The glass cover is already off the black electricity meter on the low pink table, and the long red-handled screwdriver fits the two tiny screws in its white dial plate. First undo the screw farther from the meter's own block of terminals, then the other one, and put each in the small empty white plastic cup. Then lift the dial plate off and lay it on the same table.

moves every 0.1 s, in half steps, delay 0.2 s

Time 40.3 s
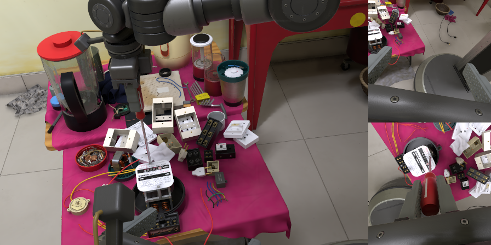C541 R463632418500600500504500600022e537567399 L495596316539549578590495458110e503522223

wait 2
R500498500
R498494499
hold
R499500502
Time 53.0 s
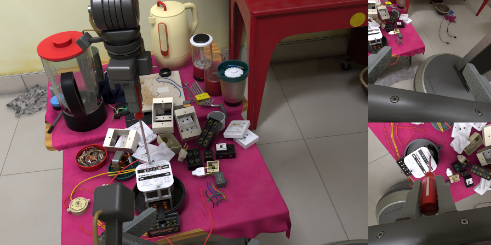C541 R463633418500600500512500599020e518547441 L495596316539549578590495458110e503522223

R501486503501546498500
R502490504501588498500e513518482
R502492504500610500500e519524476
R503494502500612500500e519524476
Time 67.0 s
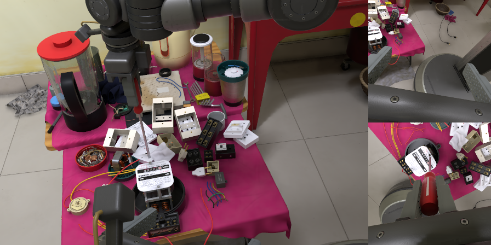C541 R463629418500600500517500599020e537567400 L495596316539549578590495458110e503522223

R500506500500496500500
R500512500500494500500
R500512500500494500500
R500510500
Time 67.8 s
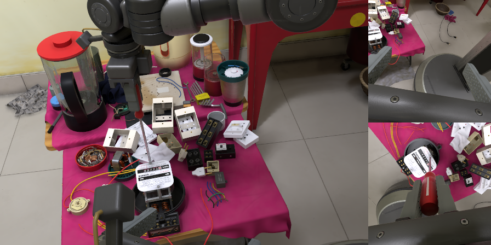C541 R463632418500600500513500599020e536567399 L495596316539549578590495458110e503522223

hold
R500498500
R499494502
hold
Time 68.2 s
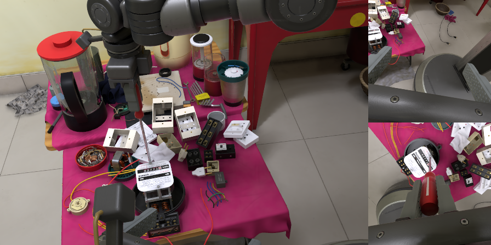C541 R463632418500600500513500599020e536567399 L495596316539549578590495458110e503522223

R500500500
R500504500
R500506500
hold
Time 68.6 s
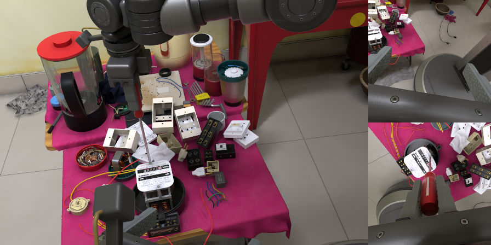C541 R463632418500600500513500599020e536567399 L495596316539549578590495458110e503522223

hold
hold
hold
hold
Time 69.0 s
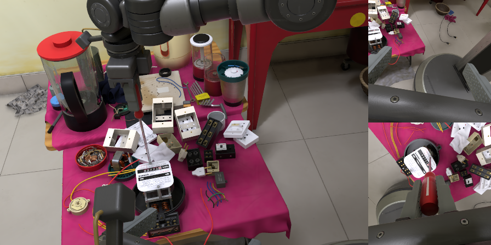C541 R463632418500600500513500599020e536567399 L495596316539549578590495458110e503522223

hold
R501498498
R501494498
hold
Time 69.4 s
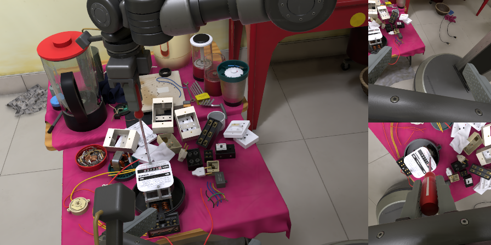C541 R463632418500600500513500599020e536567399 L495596316539549578590495458110e503522223

R500500500
R500504500
R500506500
hold
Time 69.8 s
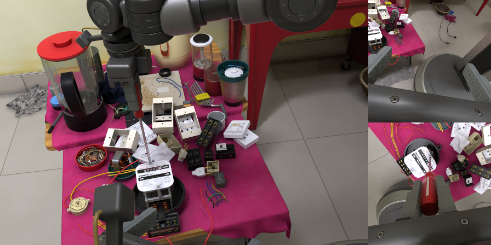C541 R463632418500600500513500599020e536567399 L495596316539549578590495458110e503522223

hold
hold
hold
hold
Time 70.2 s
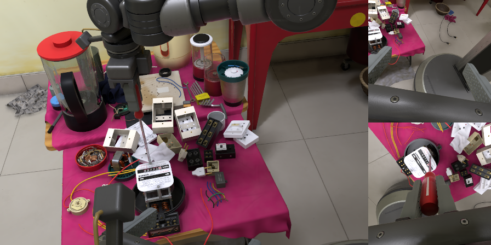C541 R463632418500600500513500599020e536567399 L495596316539549578590495458110e503522223

R500494500
R500484500
R500482500
R502486501
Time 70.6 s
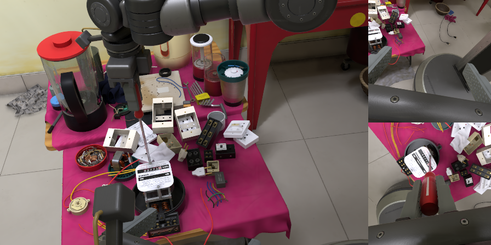C541 R463631418500600500513500599020e536567399 L495596316539549578590495458110e503522223

hold
R500496500
hold
hold
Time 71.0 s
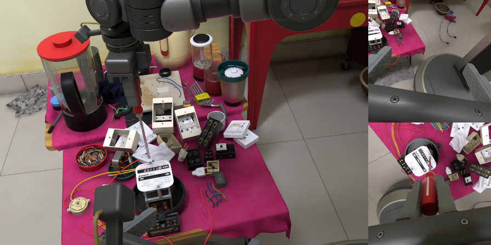C541 R463629418500600500513500599020e537567400 L495596316539549578590495458110e503522223

hold
R500506500
R500512500
R500512500
R500510500
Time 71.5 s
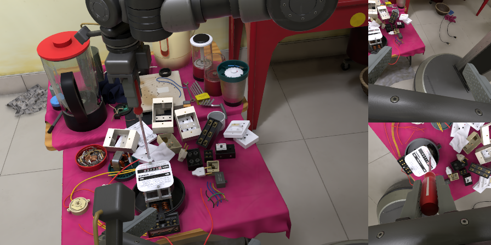C541 R463630418500600500513500599020e537567400 L495596316539549578590495458110e503522223

R500508500
R500508500
hold
hold
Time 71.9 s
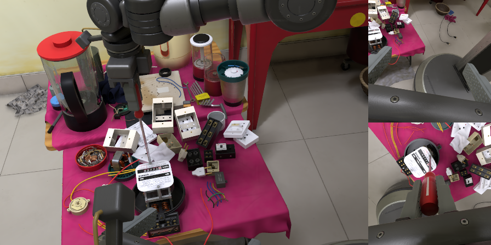C541 R463632418500600500513500599020e536567399 L495596316539549578590495458110e503522223

hold
R499500497500452500500
R500500496500402500500
R502500497500384500500
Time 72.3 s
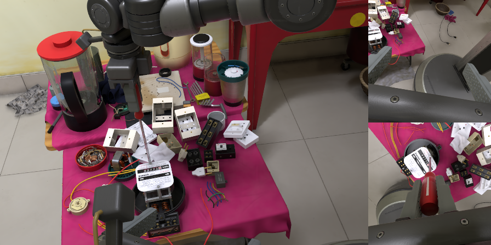C541 R463633418500600500509500600020e536567399 L495596316539549578590495458110e503522223

R504500498500384500500
R505500496500384500500
R504500498500384500500
R504500498498386499500
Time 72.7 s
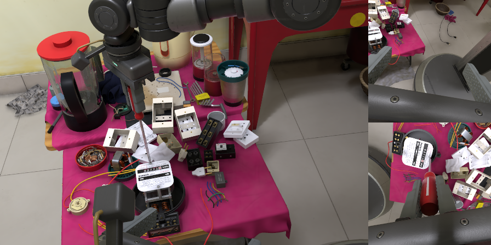C541 R463633417500600500430500571020e538568401 L495596316539549578590495458110e503522223

R505500499498386499500
R505500499500384500500
R504500500500382500500e492496521
R505500503498384499500
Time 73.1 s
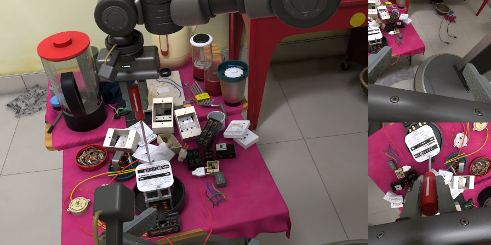C541 R464633417500600500400500492020e540568403 L495596316539549578590495458110e503522223

R504500505498384499500
R502500504500386500500
R502500504500384500500
R501500505500382500500e474484547
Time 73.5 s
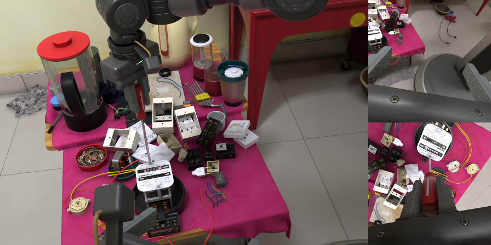C541 R465633417500600500441500419020e538567407 L495596316539549578590495458110e503522223

R500500504501382498500
R499500506501384498500
R499500506500384500500
R497500505500386500500
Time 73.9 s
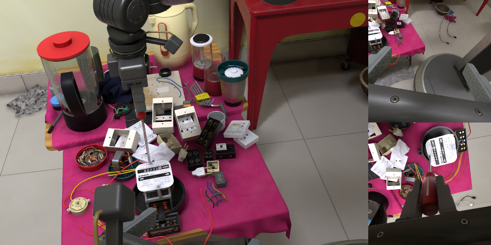C541 R465633418500600500526500403020e533564416 L495596316539549578590495458110e503522223

R496500502500384500500
R496500502500384500500
R496500502500384500500
R495500501500384500500e479474532
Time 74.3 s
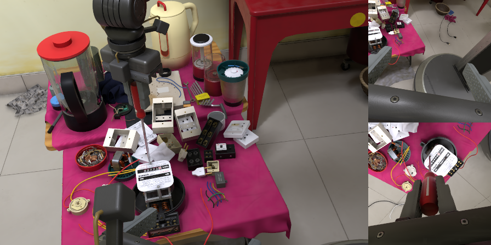C541 R465632419500600500591500458020e527558429 L495596316539549578590495458110e503522223

R496500500500384500500
R495500497500382500500
R495500497500382500500
R497500498500384500500
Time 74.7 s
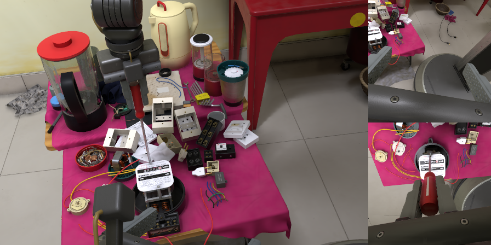C541 R464632419500600500591500542020e523552436 L495596316539549578590495458110e503522223

R498500496500388500500e484482516
R498500496500414500500
R499500497500444500500
R500500500500472500500
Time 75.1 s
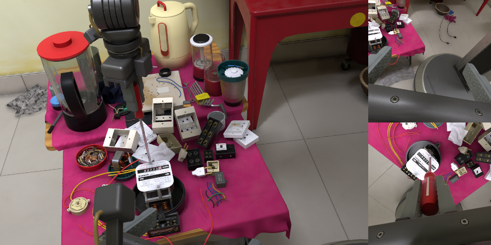C541 R463632418500600500530500595020e518547441 L495596316539549578590495458110e503522223

R500498500
R500492500
R498486499500510500500
R499486502500548500500
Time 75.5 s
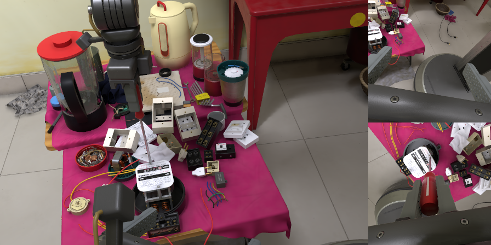C541 R463632418500600500512500599020e517546442 L495596316539549578590495458110e503522223

R501488503500588500500
R502492504500610500500
R504494505500612500500
R505494503500614500500e521526477
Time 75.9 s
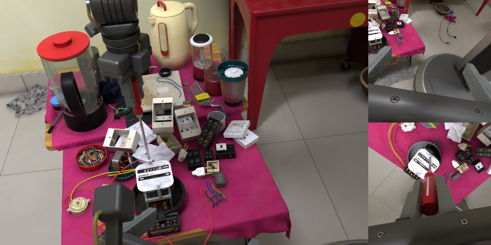C541 R463630419500600500554500584020e518547442 L495596316539549578590495458110e503522223

R506496501500612500500
R504498500500614500500
R504500500503612499500
R505500499501612498500e515524463
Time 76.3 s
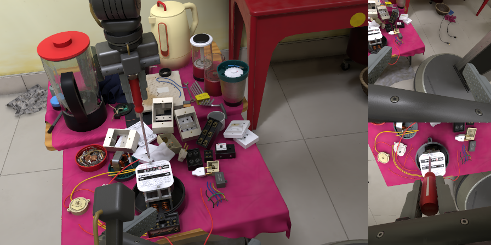C541 R464629419500600499599500516020e522552437 L495596316539549578590495458110e503522223

R505500496500612500500
R505500496500614500500
R504500498500612500500
R500498496502612501500e517528436
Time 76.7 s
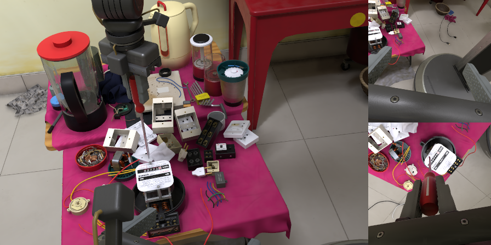C541 R465629419500600500577500436020e525556430 L495596316539549578590495458110e503522223

R497498493502612501500e530540404
R501500494500612500500e541538401
R505500496501612498500
R502498497503614499500
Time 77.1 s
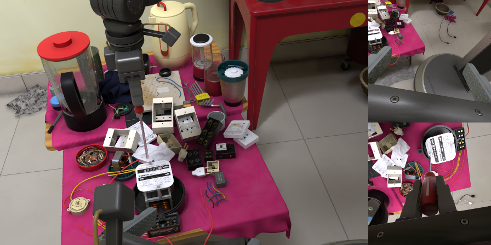C541 R465629418500600499504499400020e529563416 L495596317539549578590495458110e503522223

R497498498502612501500
R496500495501610503500
R495498497502612501500
R497498498502610501500
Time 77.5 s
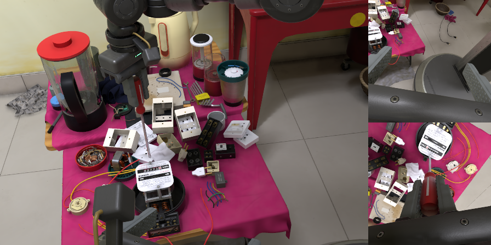C541 R465629417501600500428500431020e536567405 L495596317539549578590495458110e503522223

R494500499500612500500
R494500499500612500500
R495498501502610501500
R496498502502612501500
